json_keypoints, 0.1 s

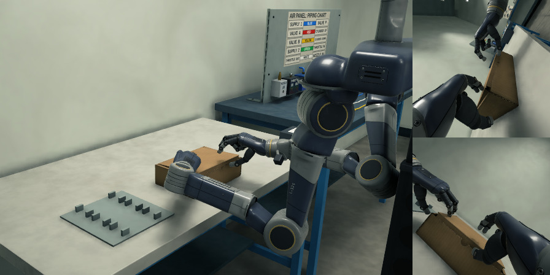R 491 -19 103, 70 25 -67, 63 23 74, 44, tips 14 19 124, 24 77 125, 6 77 125, -10 40 66, -22 39 59. L 537 144 75, 63 -37 -68, -11 82 -56, 65, tips 15 -6 125, 24 -84 125, 6 -88 125, -10 -40 66, -21 -39 59. Base. Camera -277 1097 610, 58 -75 -31, -78 -62 4
{"right": {"points": [406.7, -49.1, 183.1, 470.7, -26.4, 79.1, 510.8, -12.0, 126.5], "thumb": [14.4, 18.6, 124.2], "index": [23.6, 77.3, 125.5], "middle": [6.1, 77.1, 124.8], "ring": [-10.0, 40.0, 65.9], "little": [-21.6, 39.1, 59.5]}, "left": {"points": [461.2, 188.8, 156.6, 532.4, 179.1, 51.5, 542.1, 109.1, 99.0], "thumb": [14.9, -5.8, 124.6], "index": [23.9, -84.3, 125.5], "middle": [6.4, -87.8, 125.3], "ring": [-10.1, -40.3, 66.0], "little": [-21.3, -38.6, 59.2]}, "base": [0.0, 0.0, 0.000]}

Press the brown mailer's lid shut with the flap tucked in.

{"right": {"points": [409.0, -51.7, 167.6, 472.2, -29.1, 63.0, 513.4, -14.4, 111.4], "thumb": [14.9, 16.8, 124.7], "middle": [6.1, 77.3, 124.9], "ring": [-10.0, 39.9, 65.8], "little": [-21.2, 39.1, 58.8]}, "left": {"points": [452.1, 183.8, 142.6, 532.9, 180.8, 44.7, 540.4, 110.3, 88.4], "thumb": [15.2, -6.4, 124.5], "index": [23.9, -80.8, 125.5], "middle": [6.0, -87.5, 125.3], "ring": [-10.1, -40.3, 65.7], "little": [-20.6, -38.7, 58.8]}, "base": [-0.1, -0.1, 0.000]}
